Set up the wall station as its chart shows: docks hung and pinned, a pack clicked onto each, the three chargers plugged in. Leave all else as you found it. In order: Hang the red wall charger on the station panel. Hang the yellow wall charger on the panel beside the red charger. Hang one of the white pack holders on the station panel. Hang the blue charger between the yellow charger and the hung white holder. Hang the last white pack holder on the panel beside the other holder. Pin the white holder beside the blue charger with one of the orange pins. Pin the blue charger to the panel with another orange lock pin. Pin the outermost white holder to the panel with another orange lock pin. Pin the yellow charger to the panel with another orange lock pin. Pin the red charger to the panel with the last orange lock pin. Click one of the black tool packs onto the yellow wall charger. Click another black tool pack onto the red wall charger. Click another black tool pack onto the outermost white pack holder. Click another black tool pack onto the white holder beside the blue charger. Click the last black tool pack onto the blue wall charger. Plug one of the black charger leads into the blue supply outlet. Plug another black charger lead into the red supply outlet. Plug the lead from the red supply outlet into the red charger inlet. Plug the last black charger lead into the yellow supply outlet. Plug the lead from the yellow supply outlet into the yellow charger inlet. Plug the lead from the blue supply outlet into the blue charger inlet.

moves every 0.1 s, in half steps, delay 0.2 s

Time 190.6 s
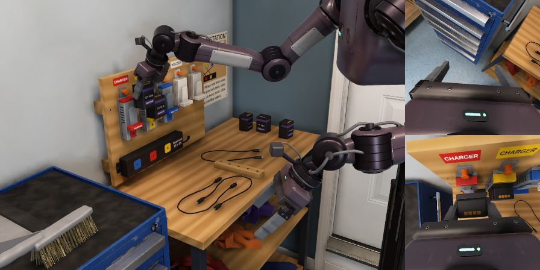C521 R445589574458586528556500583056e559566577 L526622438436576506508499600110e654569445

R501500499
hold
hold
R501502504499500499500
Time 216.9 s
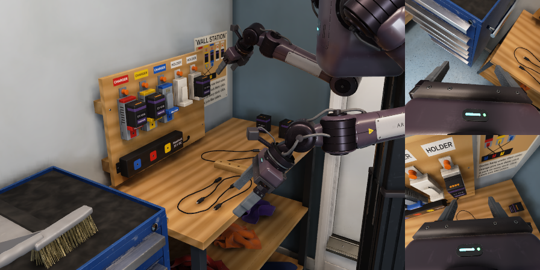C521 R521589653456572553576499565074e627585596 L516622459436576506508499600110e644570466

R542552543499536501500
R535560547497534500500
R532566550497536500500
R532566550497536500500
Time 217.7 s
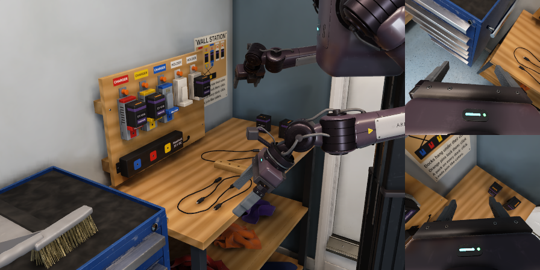C521 R541611669490573567599500514078e638566627 L516622459436576506508499600110e644570466

R531568545497536500500
R530568544499536501500
R531570543497536503500
R531570543499536501500
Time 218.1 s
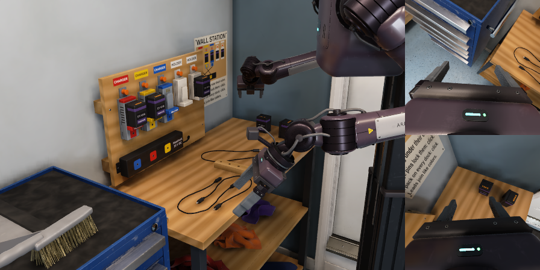C521 R548626679510573567599500485078e631569628 L516622459436576506508499600110e644570466

R530568541499534501500
R528562540499532501500
R525558534497530500500
R520548528499524501500
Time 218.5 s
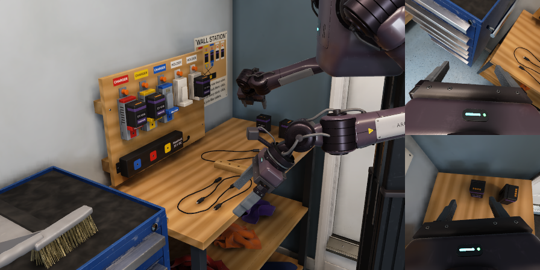C521 R555641688528574562591501458078e621576625 L516622459436576506508499600110e644570466

R517536523499518501500
R513526513499512501500
R508518509500506500500
hold
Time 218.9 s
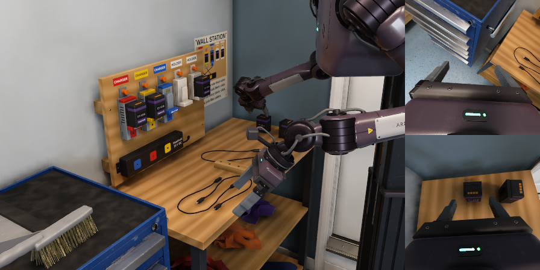C521 R560651694539574554581500441078e611579623 L516622459436576506508499600110e644570466

hold
R501504501499500501500
hold
hold
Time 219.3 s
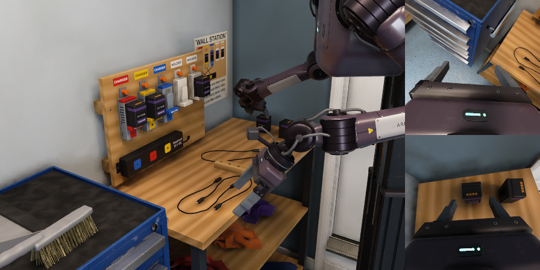C521 R560652695541574554579500439078e609580623 L516622459436576506508499600110e644570466

hold
hold
hold
R501506501
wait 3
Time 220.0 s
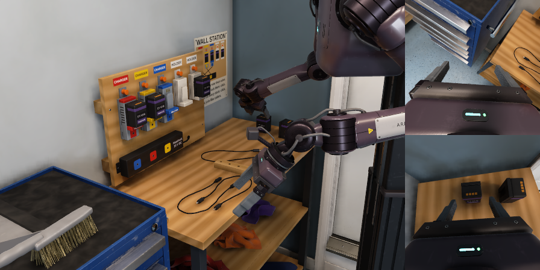C521 R561653695541574553579501439078e609580622 L516622459436576506508499600110e644570466

R503508506
R508516511
R514526520
R515534527
R518540530
